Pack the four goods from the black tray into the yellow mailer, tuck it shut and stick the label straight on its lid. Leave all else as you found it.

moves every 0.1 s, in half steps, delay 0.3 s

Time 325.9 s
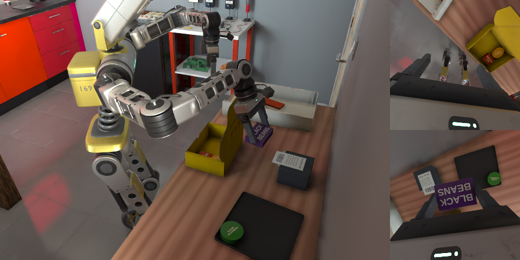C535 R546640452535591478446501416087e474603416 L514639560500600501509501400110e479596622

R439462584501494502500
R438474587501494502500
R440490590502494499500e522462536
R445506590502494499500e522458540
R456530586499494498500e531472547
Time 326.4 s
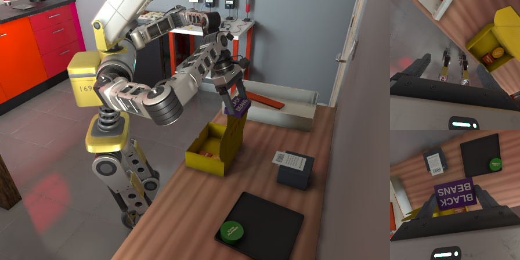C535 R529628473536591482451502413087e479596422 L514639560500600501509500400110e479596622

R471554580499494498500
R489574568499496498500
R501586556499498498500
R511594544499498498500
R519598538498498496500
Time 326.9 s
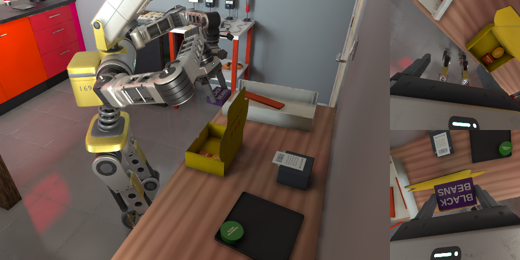C535 R518635495539591483456502410087e488592435 L514639560500600501509501400110e479596622

R526600531496498497500
R529600527496498497500
R531600524
R529598520498500496500
R528596514
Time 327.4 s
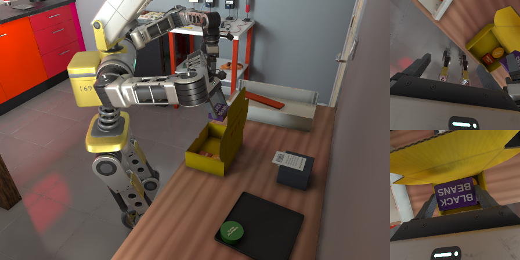C535 R523662506541589481457501410087e497604446 L514639560500600501509501400110e479596622

R526592511
R521586505
R514580501
R509570500
R506560499
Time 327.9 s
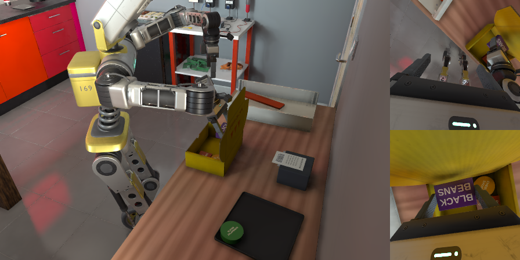C535 R530688511542588480457500410087e500618454 L514639560500600501509500400110e479596622

R502546499
R499534498
R500518500
R500508500
R500502500
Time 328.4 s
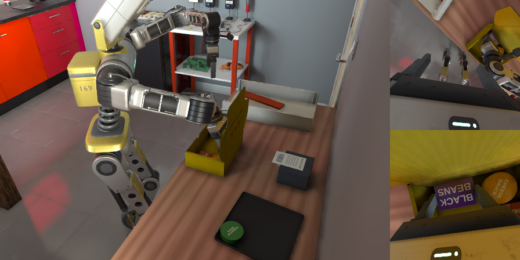C535 R532705511542588480457500410087e500626456 L514639560500600500509500400110e479596622

R500502500498500501510
R500502500498500501509
hold
hold
hold
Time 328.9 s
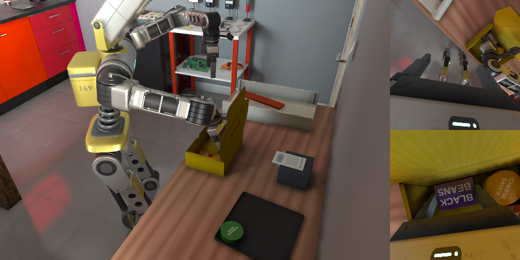C535 R532707511542588480457500410097e500627457 L514639560500600500509500400110e479596622

hold
R500490500
R500478500
R498456501
R496434500
R491418496
R482412485499502503500
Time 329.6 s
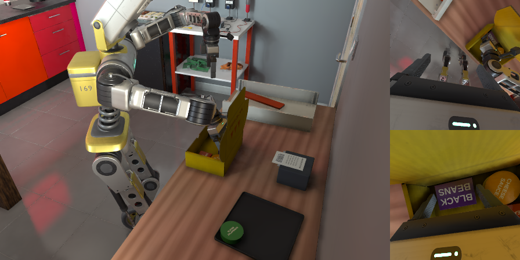C535 R532703511542588480457500410096e500624456 L514639560500600500509500400110e479596622

R473418463499504507500
R467432440501504511500
R461456421501506513500
R456478408501506513500
R454500400500506512500
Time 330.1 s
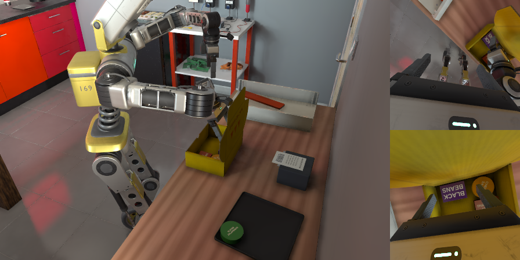C535 R527682505539590479456498410096e497612445 L514639560500600500509500400110e479596622

R453516398499504510500
R456526399500504509500
R460532399500504509500
R463536399499502507500
R466536398501502506497
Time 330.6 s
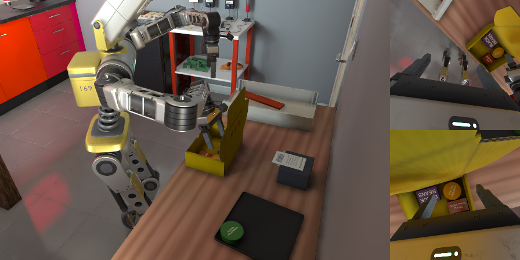C535 R515680480529593478452494412096e481612421 L514639560500600500509500400110e479596622

R471534397503502505500
R476532394
R487524393500500504500
R497516392503500505500
R512506393505498504500
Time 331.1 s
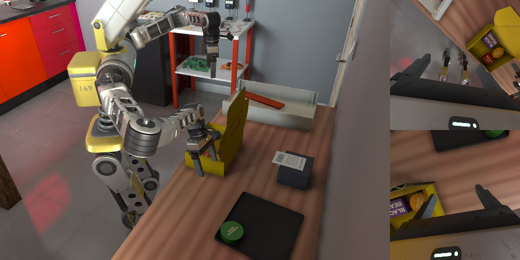C535 R506689452523595480451493413093e454616404 L514639560500600500509500400110e479596622

R524498395504498503500
R541494400504496500500
R551494406506494499500
R553500414506494499500
R551506426506494499500
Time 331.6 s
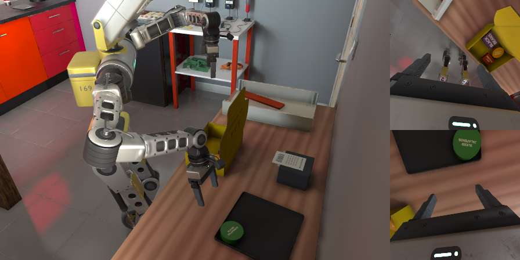C535 R508691423520597483452495412093e437616399 L514638560500600500509500400110e479596622

R539508447504494498500
R526508468
R513504486
hold
R500500500500500500500
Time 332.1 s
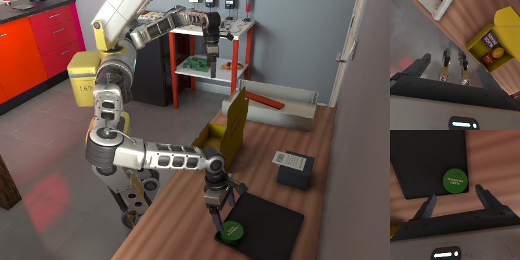C535 R521692404522597490457500410093e441616400 L514639560500600500509500400110e479596622

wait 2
R500508500
R503516501500500500497
R507528501
R507538501
R506542499500500500497
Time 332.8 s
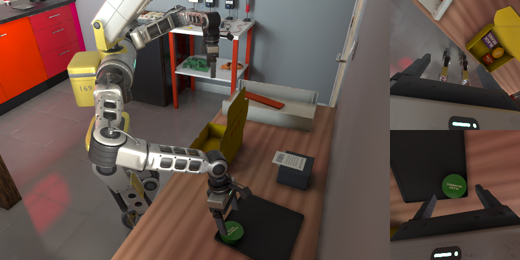C535 R522694403522597489457500410093e442616400 L514639560500600500509500400110e479596622

R507542501
R506536499500500500497e523500505
R504530498e518500504
R504520498e513498502
R502512499
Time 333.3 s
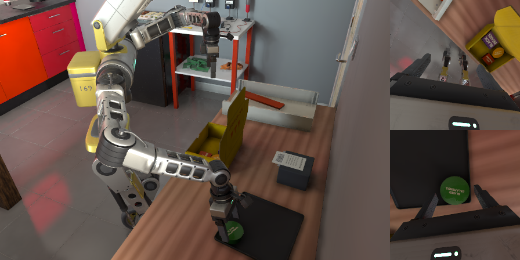C535 R524704403521597490457500410084e449618402 L514638560500600500509500400110e479595622

R502504499
hold
hold
R501500502500500500497
R500500500500500500496
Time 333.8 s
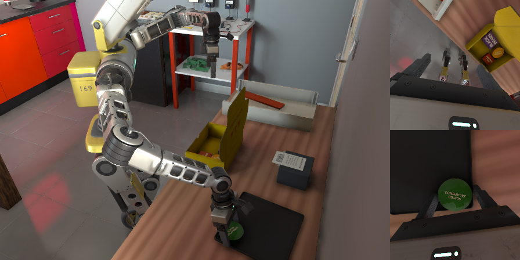C535 R524708403522597490457500410084e451617402 L514638560500600500509500400110e479596622

hold
R500500500500500500497
hold
R501500502500500500497
hold
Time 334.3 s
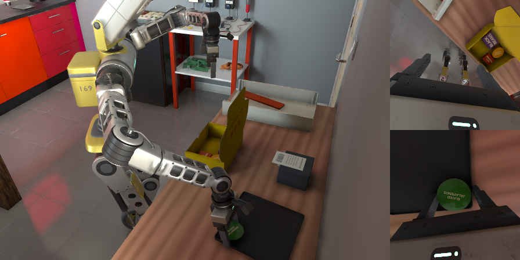C535 R524708403522597489457500410077e451617402 L514639560500600500509500400110e479596622

R501500502500500500497
hold
hold
hold
hold
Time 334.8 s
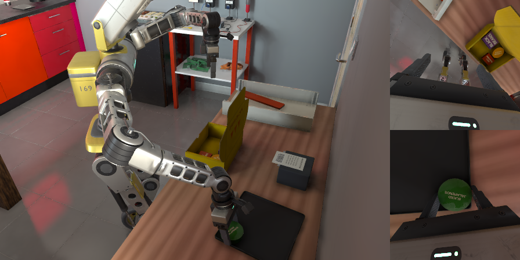C535 R524708403521597489457499410072e451617403 L514639560500600500509500400110e479596622

R498494501
R496482502
R494460506
R488440511
R477430529
R469430547
R457444567
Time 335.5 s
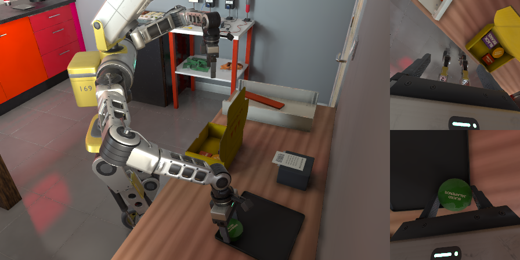C535 R523702404521597489457499410072e446617401 L514639560500600500509500400110e479596622

R450460583501500502500
R447480591
R450494596501500502500
R456506602502500504500
R464510604
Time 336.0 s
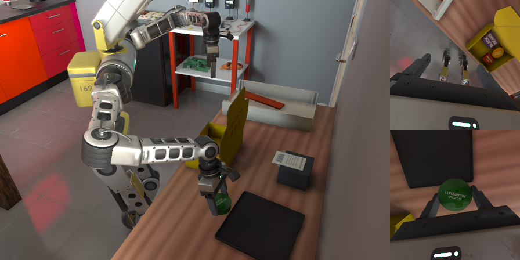C535 R512687420521597489457500410072e436616399 L514639560500600500509500400110e479596622

R477508607
R490500610499500503500e591492521
R504492610e609488531
R512486610e612484546 Le500502500
R517482609e612486557
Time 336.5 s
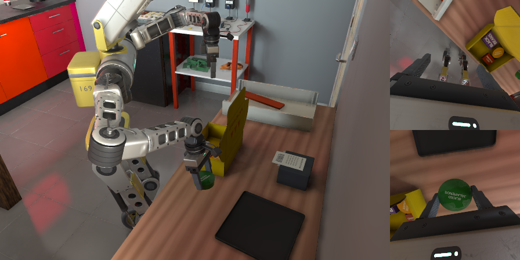C535 R503688448520597490457499410072e449616402 L514638560500600501509501400110e479595622

R520478607502500499500e604488568
R523482608e598488578
R525484607
R524490610
R523496608501500497500
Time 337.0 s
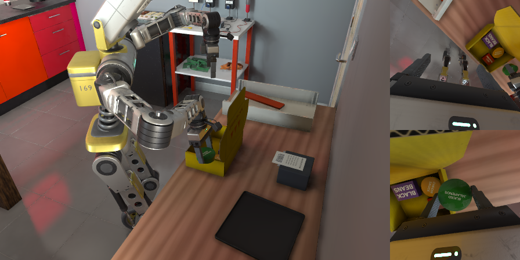C535 R507684477519598489457499410072e479612419 L514639560500600501509501400110e479596622

R521504609
R518512604501498497500
R515526590501498497500
R513542568
R509560541
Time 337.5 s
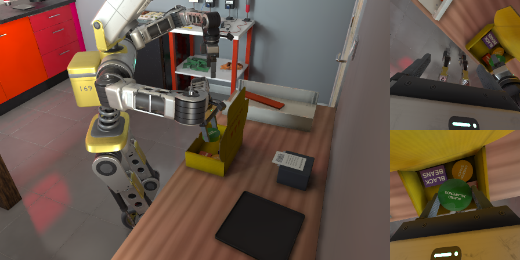C535 R513683507520597489457499410072e497613445 L514638560500600501509501400110e479596622

R506570519
R502570508
R501564502
R501550502
R500536500
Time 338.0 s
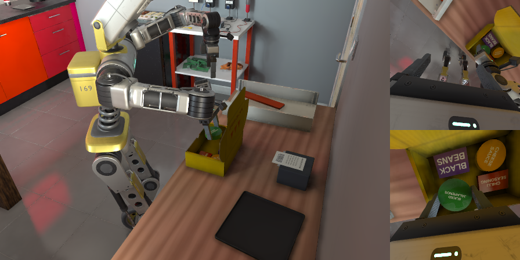C535 R516697520521597489457500410072e501623457 L514639560500600501509501400110e479596622

R500522500
R500510500
R500504500
R499502498500500500509
hold
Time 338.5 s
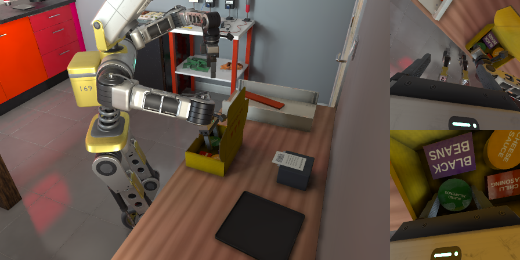C535 R516708520522597490457500410073e500628459 L514639560500600500509500400110e479596622

hold
hold
R500490500e502488499
R500478500
R501456502
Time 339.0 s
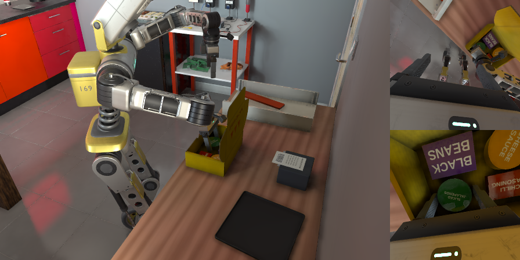C535 R516708520522597490457500410082e500628459 L514639560500600500509500400110e479596622

R500436500
R500414500
R498400501
R493394504
R488394507
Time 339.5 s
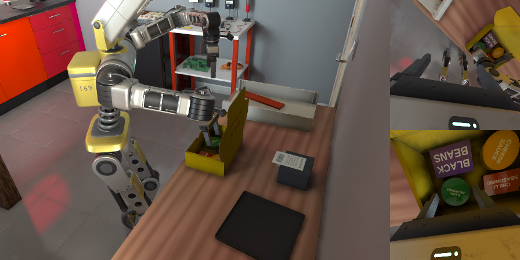C535 R516697520522597490457500410082e501620457 L514639560500600500509500400110e479596622

R481400511
R476414511
R480438509
R488462507
R495482503
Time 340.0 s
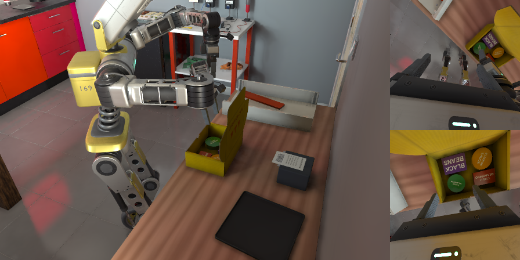C535 R512669522522597490457500410082e500606456 L514639560500600500509500400110e479596622

hold
hold
hold
B499500497
B496500487
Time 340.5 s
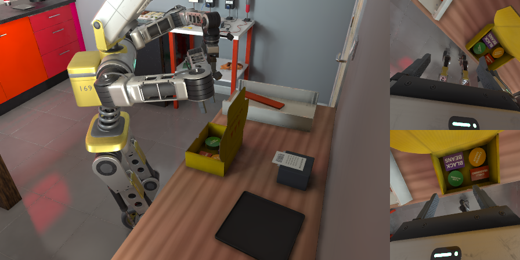C535 R510662523522597490457500410082e500603456 L514639560500600500509500400110e479596622

R500500500 B492500474
B488500460
R499498498 L498500496 B485501448
B482501439
R499500498 B480501432
R499500498 B479501427
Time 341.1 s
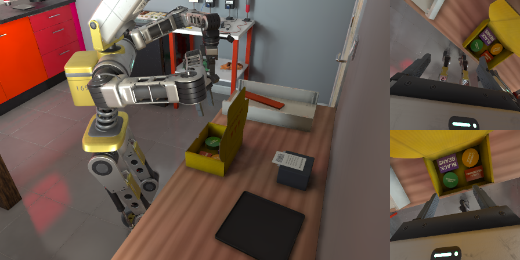C535 R505662513521597488449500414082e486603447 L513639550500600500500500400110e485596613

R499500498500502500500 L501498497 B479502425
B479502427
L501500502 B479502431
B481501437
B484501445
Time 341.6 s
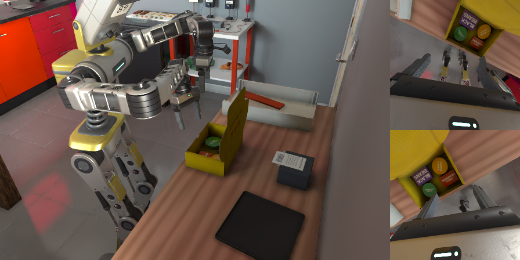C535 R487662489517597483428500431082e451603429 L504639522500600501474501403110e494596590

B488500456
B491500469
R503500501 L501500502 B495500483
hold
R502500504500498500500 L502500504
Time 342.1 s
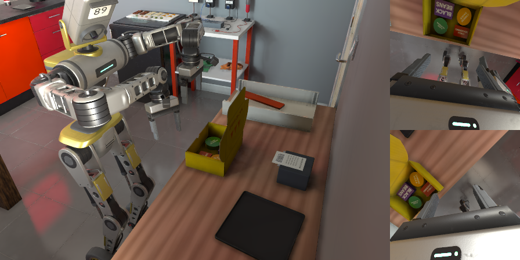C535 R469662474513597480415500447082e423603424 L492639503501600500455501411110e496596574

hold
R500500500
hold
hold
hold
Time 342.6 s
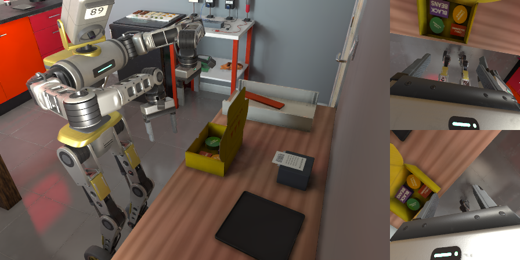C535 R467662474513597480415500448082e422603424 L491639502500600500453500412110e496596573

R498500501
R496502505505504502500
R492506511511508503500
R486508517515514506500
R483508523518518508500
R480508529524522510500e492512490
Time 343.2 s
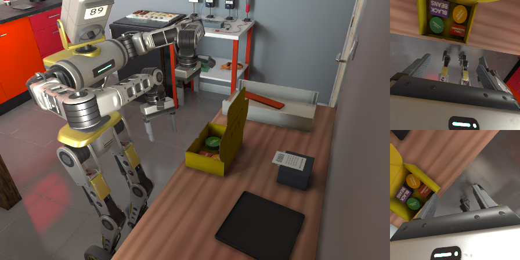C535 R467663474511598483413501450082e422604423 L491638502500600500453500412110e496596573

R475508537530528513500e489512488
R470506541535534517500
R469502547538540520500
R469494551541544525500
R469486556544548530500e480528484
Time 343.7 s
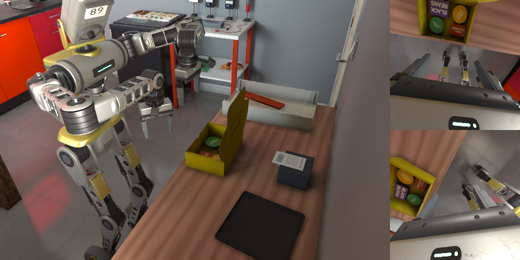C535 R460665483499600506404500472082e420608421 L491639502500600500453500412110e496596573

R470476558545554537500
R473464558546558543500
R480450555550560550500
R489438550552564558500
R498428542552564565500
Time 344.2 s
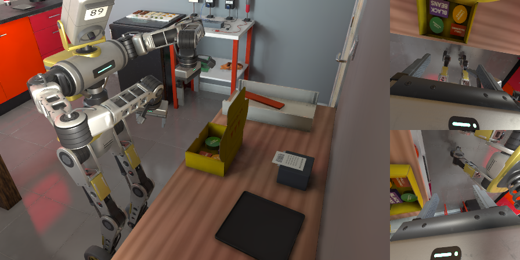C535 R452660498483585550405473515082e414616416 L491638502500600500453500412110e496596573

R509418529554564573500
R521408513556564581500
R534404495558560589500
R548404476562556596500
R562408455568554599500e449540490
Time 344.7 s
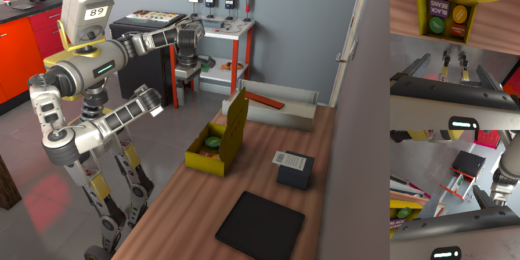C535 R453639507488538592460414530082e405626411 L491638502500600500453500412110e496596573

R577414432573552599500e448540492
R591426413576552597500e451534495
R600448404573552587500
R596476408563550573500
R584500420551548563500
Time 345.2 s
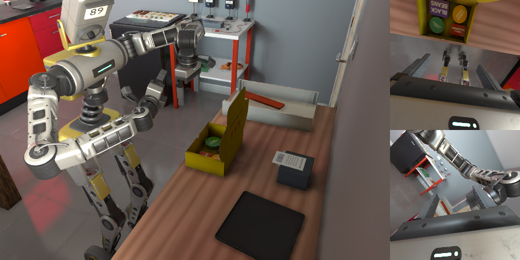C535 R471615493530481593548418467082e391635408 L491638502500600500453500412110e496596573

R571518429542546559500
R558534436535542559500
R547542440532538558500
R535546444530536559500e495488496
R522548449528534560500e498486496
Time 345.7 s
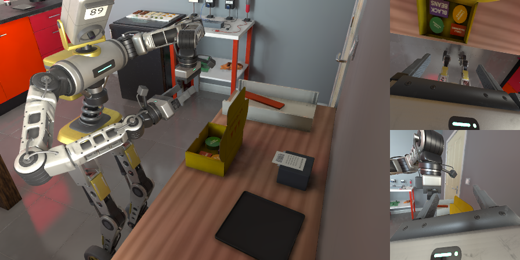C535 R493616472579479557554480418082e385638408 L491638502500600500453500412110e496596573

R508546457527530558500
R496546463526528559500
R483548473524526560500e506476494
R468550479519524560500e504480495
R456550486517520559500
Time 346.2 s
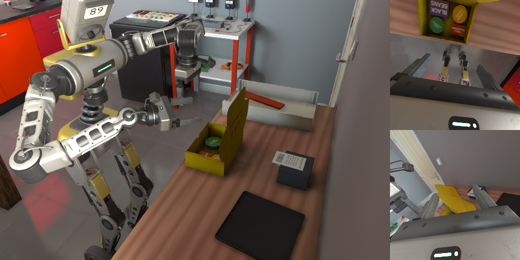C535 R497628459594516529524527407082e385634406 L491639502500600500453501412110e496596573

R444548490511518558500
R432546496509516557500
R425540500506514556500
R420536501504510553500
R417530498501508552500
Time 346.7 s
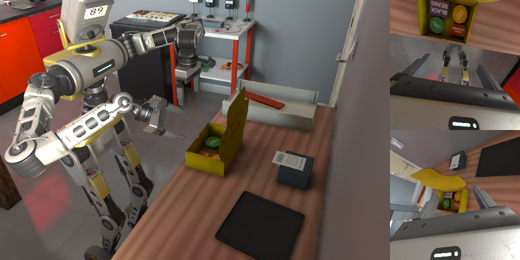C535 R484641455577561518486543411082e385627405 L491638502500600500453500412110e496596573

R414524497498508549500
R414516497496506546500
R417510495494504542500
R422504495493502538500
R428502494492500534500e504496500
